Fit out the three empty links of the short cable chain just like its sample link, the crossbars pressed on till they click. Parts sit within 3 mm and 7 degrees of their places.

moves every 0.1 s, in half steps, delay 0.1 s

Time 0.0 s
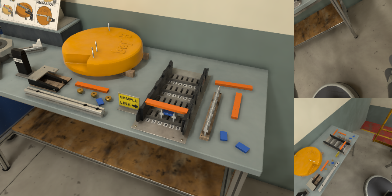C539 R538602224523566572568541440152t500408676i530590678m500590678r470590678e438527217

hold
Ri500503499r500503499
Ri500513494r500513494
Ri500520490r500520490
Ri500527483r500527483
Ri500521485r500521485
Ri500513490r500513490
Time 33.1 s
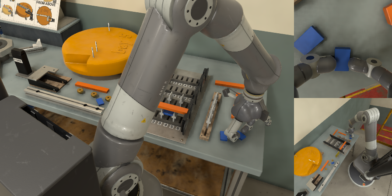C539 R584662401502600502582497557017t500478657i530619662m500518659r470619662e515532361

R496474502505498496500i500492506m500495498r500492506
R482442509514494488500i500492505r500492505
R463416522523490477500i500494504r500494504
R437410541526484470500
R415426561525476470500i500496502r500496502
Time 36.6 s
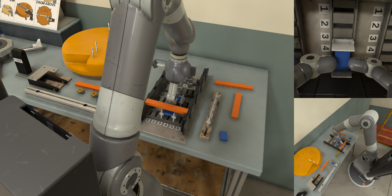C539 R530652443502600502540497592019t500477658i530600673m500519660r470600673e498528365

Ri500515491r500515491
Ri500516490r500516490
Ri500513490r500513490
Ri500509493r500509493
Ri500506495r500506495
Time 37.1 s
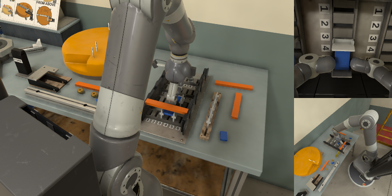C539 R530652443502600502540497592022t500476658i530618662m500521660r470618662e498528365

R500498500
R500488500i500501499r500501499
R500472500
R502444499
R502426499
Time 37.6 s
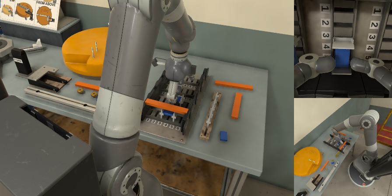C539 R530648443502600502540497592022t500476658i530624657m500521660r470624657e496527362

R500438500
R500464500
R500486500
hold
hold
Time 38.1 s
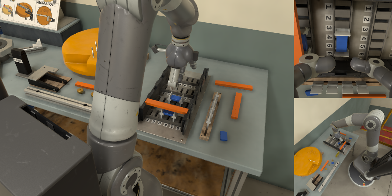C539 R530636443503600502540497592022t500476658i530624657m500521660r470624657e493526359

R500500500
hold
Rt500492508m500508507
Rt500474518m500529518
Rt500448520m500547519
Rt500446511m500552509
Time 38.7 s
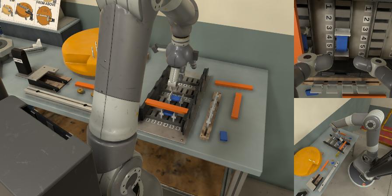C539 R530636443502600502540497592056t500461671i530624657m500541675r470624657e493526359

Rt500457500m500535501
Rt500476496m500522497
Rt500488497
hold
R500498500t500503500m500497500
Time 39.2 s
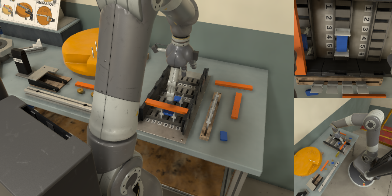C539 R530636443502600502540497592152t500409676i530624657m500589679r470624657e493526359

R500490500t500512500m500489500
R503480497501504497500m500489500
R508478488503516497500t500509499m500490499
R512482478507528495500t500508499m500490499
R519488468510540492500t500507499m500489499
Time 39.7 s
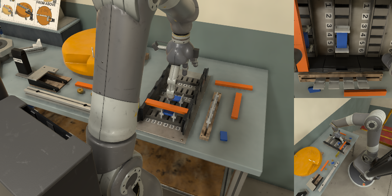C539 R531632441505600503547495588131t500421676i530624657m500575678r470624657e490524355

R523492460513550490500t500507500m500488500
R527496454515558489500t500507500m500487500
R529500449520564490500t500507500m500487500
R531500448522564491500t500508500m500488500
R531500448525564492500t500509499m500488500
